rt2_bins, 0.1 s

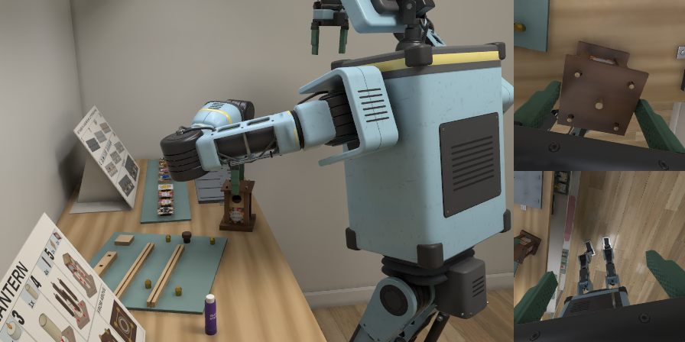R 417 -113 491, 0 0 -100, 0 -100 0, 110. L 385 259 129, 1 1 -100, 73 -68 0, 92. Base. Camera -634 963 578, 76 -57 -31, -60 -80 1

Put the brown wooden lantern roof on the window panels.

0 128 128 128 128 128 128 0 128 128 128 128 128 128 19 128 128 128
